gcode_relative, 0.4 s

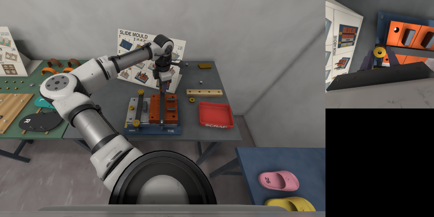R 732 2 110, 0 1 -100, -94 -34 -1, 38. Base. Head 0 54. Camera 243 0 601, 58 0 -81, 0 -100 0

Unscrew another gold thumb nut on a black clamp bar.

G91 G1 X-0.4 Y0.8 Z0.6 A0.0 B0.1 C-11.3 S42.8
